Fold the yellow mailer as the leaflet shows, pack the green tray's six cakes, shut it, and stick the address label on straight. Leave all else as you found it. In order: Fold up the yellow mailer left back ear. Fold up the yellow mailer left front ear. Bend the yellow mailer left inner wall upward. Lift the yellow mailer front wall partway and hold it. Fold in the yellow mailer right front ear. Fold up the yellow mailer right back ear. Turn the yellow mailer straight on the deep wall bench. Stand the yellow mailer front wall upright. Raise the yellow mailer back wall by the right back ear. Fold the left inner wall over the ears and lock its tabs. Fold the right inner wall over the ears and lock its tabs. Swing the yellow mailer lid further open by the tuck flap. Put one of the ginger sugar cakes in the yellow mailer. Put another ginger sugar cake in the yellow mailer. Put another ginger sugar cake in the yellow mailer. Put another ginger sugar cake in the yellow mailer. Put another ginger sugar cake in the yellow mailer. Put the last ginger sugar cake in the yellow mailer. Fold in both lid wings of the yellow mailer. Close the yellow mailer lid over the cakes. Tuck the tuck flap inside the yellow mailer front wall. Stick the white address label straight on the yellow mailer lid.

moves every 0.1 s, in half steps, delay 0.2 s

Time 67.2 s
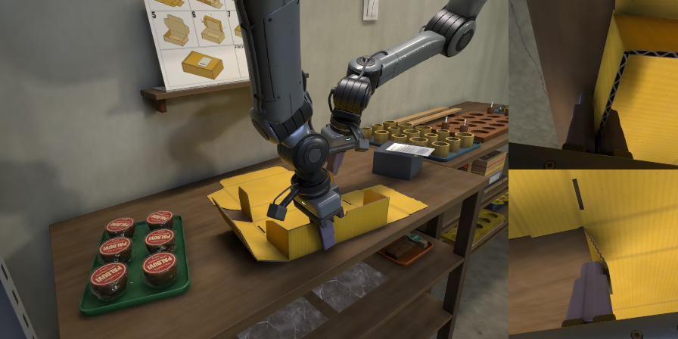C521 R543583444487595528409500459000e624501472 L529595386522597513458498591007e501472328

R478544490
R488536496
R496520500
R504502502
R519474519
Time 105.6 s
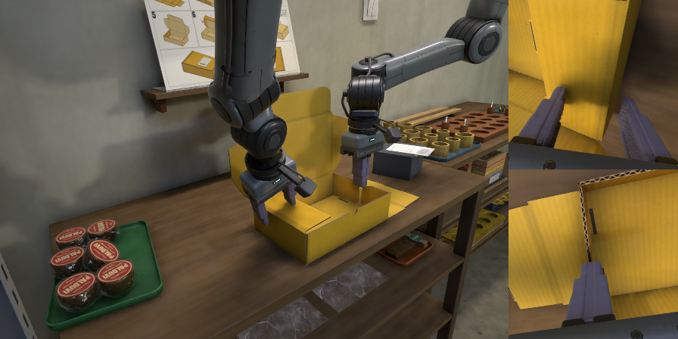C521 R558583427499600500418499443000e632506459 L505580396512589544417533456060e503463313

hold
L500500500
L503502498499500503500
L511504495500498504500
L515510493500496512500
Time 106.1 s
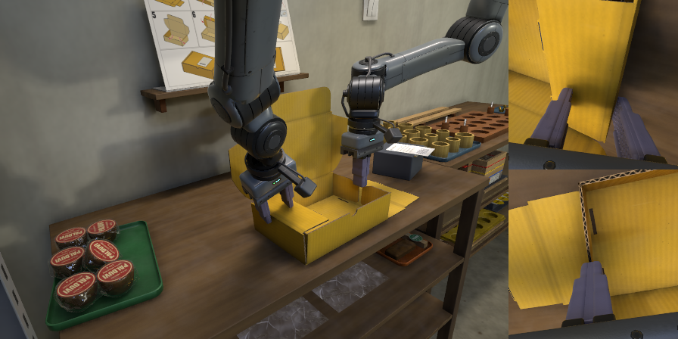C521 R558583427499600500418499443000e632506459 L505580395512589544417533456046e503463313

L510518494500494523500
L507522496501492528500
L503522498503492527500
L502524499506492525500
L502524499508492524500e517528504
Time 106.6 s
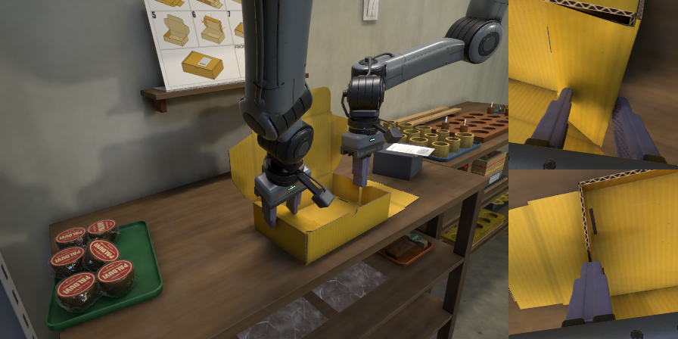C521 R558583427499600500418499443000e632506459 L507584395494589545415519451046e505466311

L497522495506490525500
L487522491505488527500
L484520489504488526500
L484518486504490521500
L485512488502494515500
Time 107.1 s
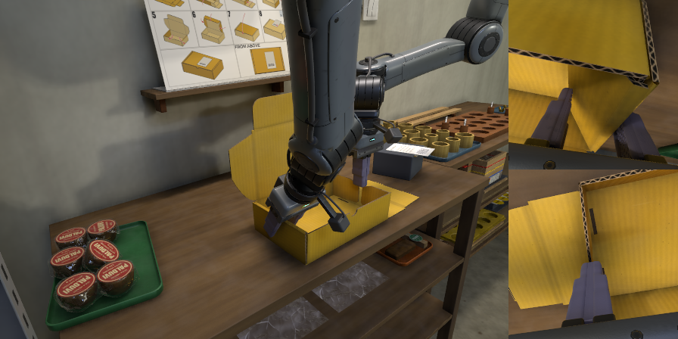C521 R558583427499600500418499443000e632506459 L506589394470582548417503444046e511473312

hold
hold
hold
L499502498501498502460
L499500498501498502460
L499500498498500501460
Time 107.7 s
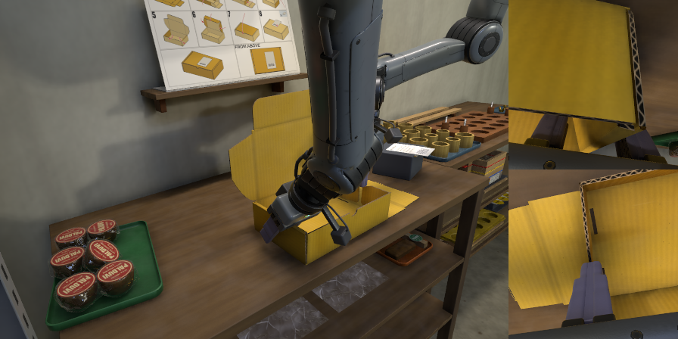C521 R558583427499600500418499443000e632506459 L504591392462579548419497441046e514477312

hold
L495500496500500500461
hold
hold
hold
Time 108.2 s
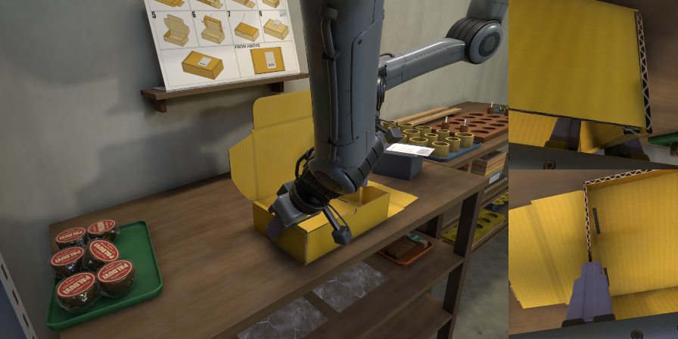C521 R558583427500600500418500443000e633506459 L504591392463578550419499442021e514477312

hold
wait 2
L502512503497496502506
L502524503
L502534503497498502500
L504542502498498501506
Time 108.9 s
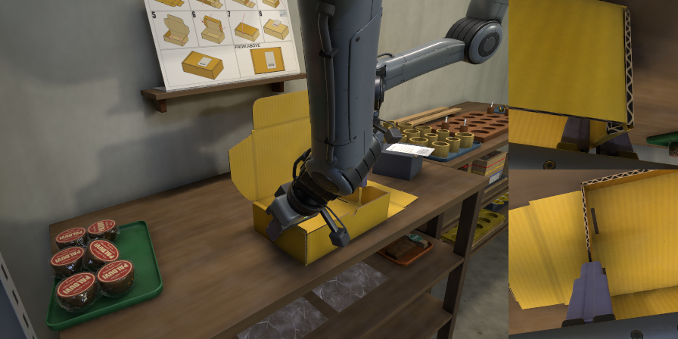C521 R558583427500600500418500443000e632506459 L503591392463578550419498442013e514477312

L504538502
L504528502500498504506
L502526503503498505500
hold
hold
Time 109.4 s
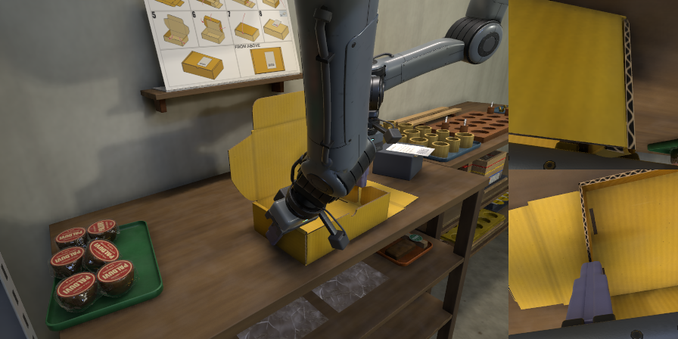C521 R558583426499600500418499443000e632506459 L504594392464580548418498442014e514478313

R510486501
R516456507
R536456534500494500500e542508473
R564482564499490498500e565504495
R580510575499488498500e579498524
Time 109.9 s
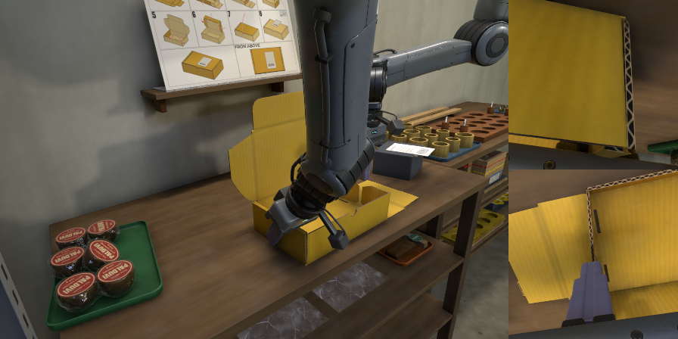C521 R560578427500600499418499443000e635508455 L504594392464581547418498442014e514478313

R581530569499488498500e574490555
R580540568499488498500e566482579
R576546561499490498500
R567560550499492498500
R553566540499494498500
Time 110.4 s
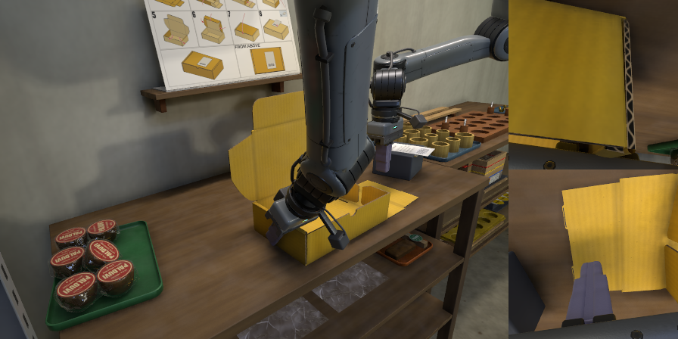C521 R578582444501600498424499435000e654506464 L504594392465581547418498442014e514478313

R529542524500496500500
R511514510
hold
hold
hold
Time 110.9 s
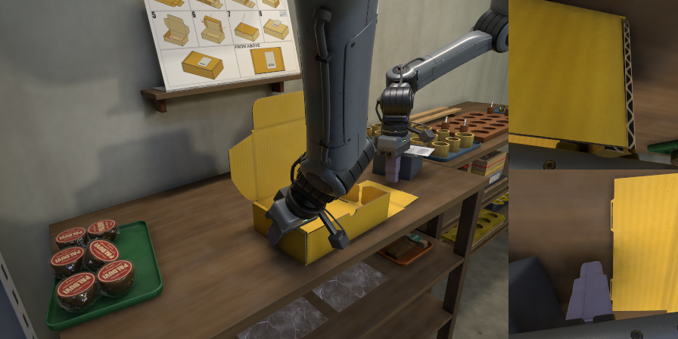C521 R589594452502600498428500431000e661501476 L504594392464581547418498442014e514478313

hold
R506500501
hold
R506500501
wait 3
R499514503
R494524499
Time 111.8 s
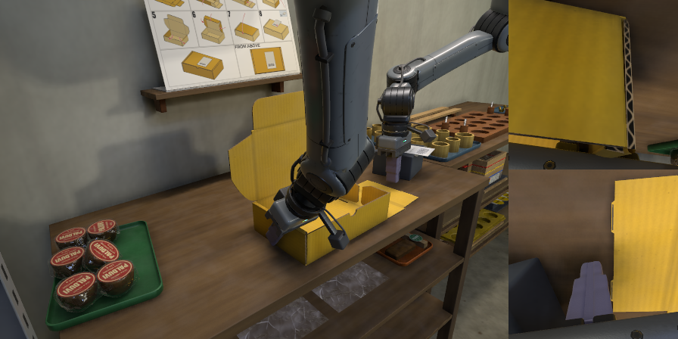C521 R589594452502600498427500431000e661501476 L504594392464581547418498442014e514478313

R490518495
R491506494
R495500496
R497498499501500502500
R498494501513506509500
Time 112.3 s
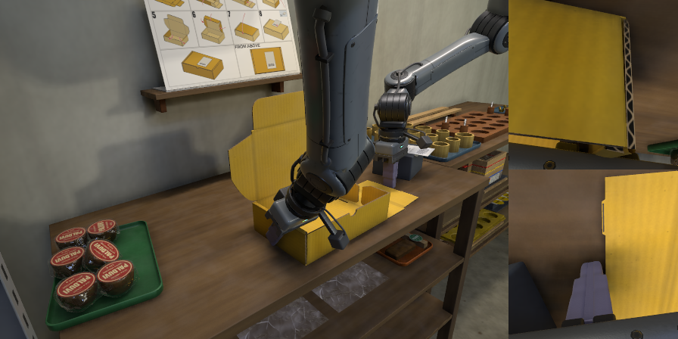C521 R586597451502600498427500431000e658502476 L504594392465581547418498442014e514478313

R497490499523512518500
R498484497525514529500
R496478493520514535500
R492470491508508535500e492466562
R487464487499502532500e491472550 L503524505
